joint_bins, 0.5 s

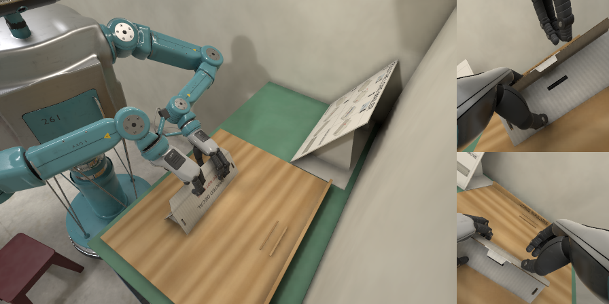R joints 96 -2 -83 79 51 -74 73, 562 135 121, -3 17 -98, 97 22 0, 18, tips 15 31 125, 21 63 126, 4 64 125. L joints 52 62 -65 133 1 -71 91, 523 240 42, 41 -9 -91, -90 -20 -38, 51, tips 16 -17 124, 22 -84 125, 4 -84 125. Torso joints 214. Camera 897 -84 673, -47 49 -73, 69 72 4

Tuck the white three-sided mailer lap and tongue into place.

124 129 127 129 126 132 127 48 128 128 128 128 128 128 128 128 128 127 127 128 128 127 126 129 97 128 128 128 128 128 128 128 128 128 128
